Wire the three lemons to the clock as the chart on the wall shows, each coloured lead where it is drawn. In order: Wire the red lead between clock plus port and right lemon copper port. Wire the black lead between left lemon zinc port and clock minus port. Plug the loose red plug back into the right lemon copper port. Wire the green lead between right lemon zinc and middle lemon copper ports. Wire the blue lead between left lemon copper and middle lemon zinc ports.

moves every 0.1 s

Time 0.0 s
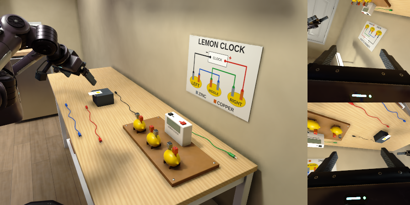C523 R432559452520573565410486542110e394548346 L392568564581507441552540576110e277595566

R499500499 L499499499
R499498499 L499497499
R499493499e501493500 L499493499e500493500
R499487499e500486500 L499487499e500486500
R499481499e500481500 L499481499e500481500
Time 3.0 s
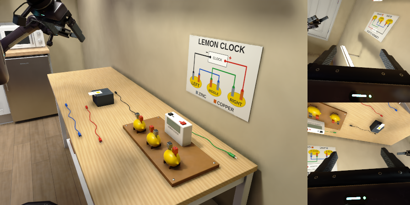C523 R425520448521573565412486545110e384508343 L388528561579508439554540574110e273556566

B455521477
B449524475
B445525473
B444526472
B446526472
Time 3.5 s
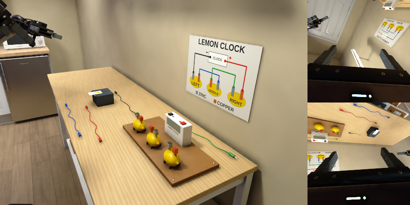C523 R390519433528573562417486554110e343508333 L365528548572507431561540569110e254556566

B450523474
B456520477
B465516482
B475512487
B486506493
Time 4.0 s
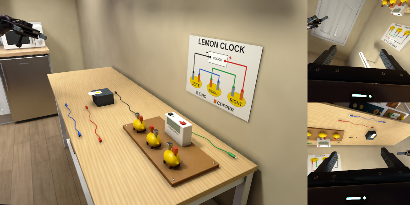C523 R365519424533573560421487560110e309508328 L349528542567507426566539564110e239555567

hold
hold
hold
hold
L496498499
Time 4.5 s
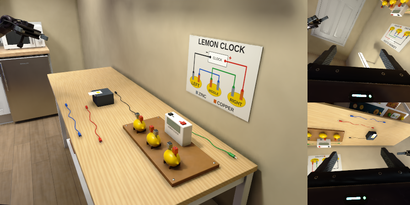C523 R368519424532573560421486560110e308508328 L351528542567507426566540564110e238556567

hold
hold
hold
hold
hold
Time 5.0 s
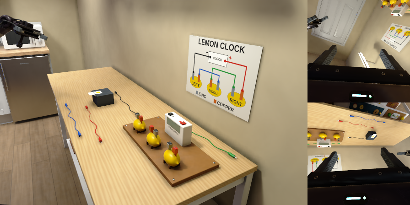C523 R367519424532573560421486560110e308508328 L350528542567507426566540564110e238556567

R507505505500501500460 L503503502502496501460
R516512513501503499460 L507507506504492503460
R527519520501503499460 L512512510505489504460
R534524525502503499500 L515517512505488505500
R540530529502503498500 L517522514506487507460
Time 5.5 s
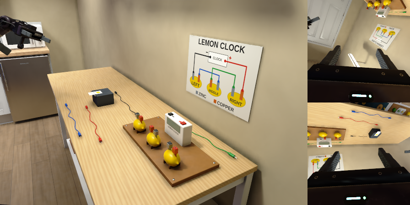C523 R380529434536572560423486563090e322507330 L357535547578518440551538577083e237555567

R543534531502503498460 L517524514507486508460
R544537531502503498463 L516526513508485508470
R543538529502504497500 L516527513507485508500
R542540527502505497500 L514529513507485508500
R541541526502506497500e526529525 L513530512508484508500
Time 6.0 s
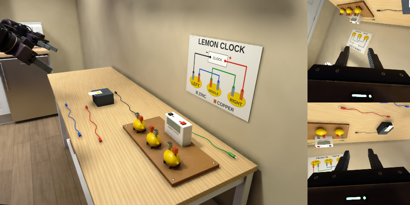C523 R403548449541569560426486566046e349525343 L366549554586536464524533591046e237553568

R540543525502506497500 L513534511507483510500
R541544524502507498500 L513536511507482510500e514503503
R541547522501510498500 L513538511507481510500e518508501
R539549520501512497500 L513541510506480511500e525513498
R537550518501514497500 L513544509505477512500e533520494
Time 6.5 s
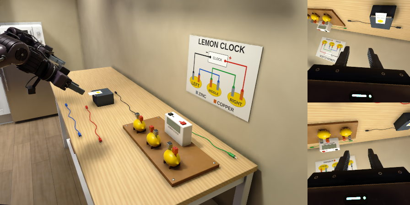C523 R428576463554565553439487578046e358541357 L375572561582557505481520596046e245555569

R534553516500518497500 L513547507504475513500e540525489
R532555513499524497500 L514551506503472513500e546529482
R528556510498529498500 L516555505502469513500
R520555507496534500500 L518556503501466512500
R511550504496539501500 L520554502500464510500
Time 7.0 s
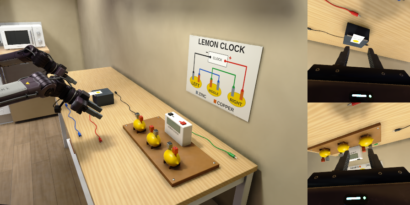C523 R443606469573566516487491599046e362558378 L384602564550573547428506569046e269569559

R503542503496541502500 L520549502499463507500
R496534502496540504500 L520542502500465504500
R491526503497537504500 L520534501501470502500
R489521503498532504500 L518528501501474501500
R489518503499526504500 L514523501500479500500
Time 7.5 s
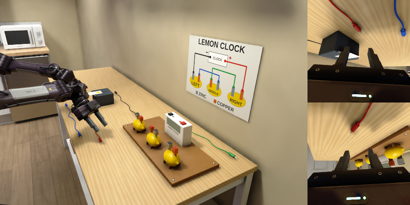C523 R441624471560572465552498585046e361565412 L395623565511575565402499518046e298567544

R491515502500520503500 L511520501500484499500
R493512501500512501500 L507516500500490499500
R496509500500506500500 L502511499500495500500
R498505499500503500500 L499505499500498500500
L499501499500499499500
